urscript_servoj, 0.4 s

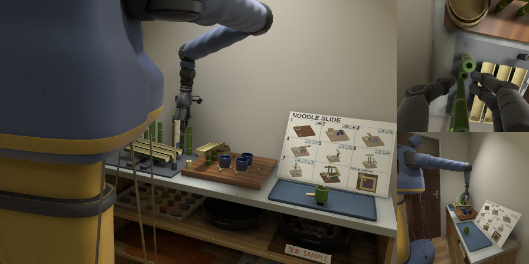R joints 89 19 -110 79 -68 6 -25, 852 -47 943, -3 6 -100, -100 8 4, 30, tips 0 -27 177, 15 26 178, -15 25 179. Torso joints 858. Base. Camera -751 -499 1341, 94 22 -24, 23 -97 3
servoj([1.5617, 0.3394, -1.9155, 1.3841, -1.1868, 0.1101, -0.4341])
rq_move(205)
set_thumb([0.000, -0.027, 0.177])
set_index([0.015, 0.026, 0.178])
set_middle([-0.015, 0.025, 0.179])
set_torso([0.858])
set_base([0.000, 0.000, 0.0000])

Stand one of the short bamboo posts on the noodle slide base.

servoj([1.5381, 0.3348, -1.9230, 1.3655, -1.1693, 0.0977, -0.4467])
set_index([0.015, 0.025, 0.178])
set_middle([-0.015, 0.025, 0.178])
set_base([0.000, 0.000, -0.0002])
